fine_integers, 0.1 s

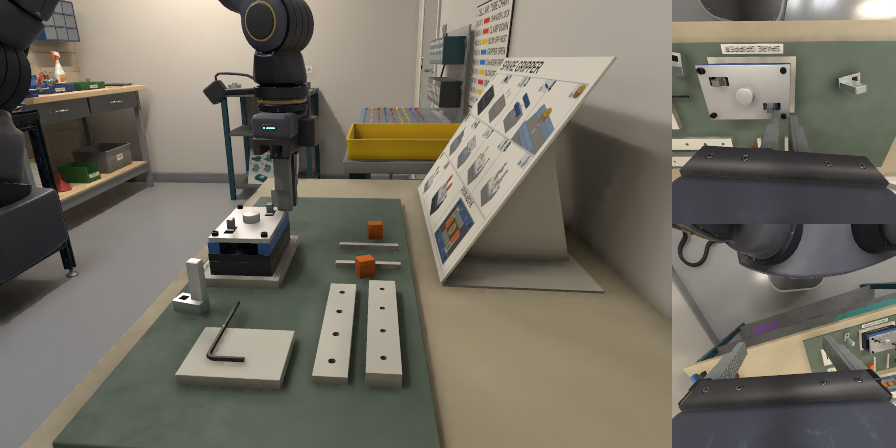R 274 -121 320, 0 0 -100, 0 100 0, 110. L 450 315 84, 0 0 -100, -13 99 0, 13. Base. Camera 693 -208 266, -29 89 -36, 95 31 -1
27374,-12087,32037,1,-31397,12,11000,44955,31547,8426,2023,-31325,0,1285,0,0,0

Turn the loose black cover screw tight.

27367,-12088,32021,0,-31407,20,11000,44909,31542,8449,2568,-31275,5,1285,-21,12,0
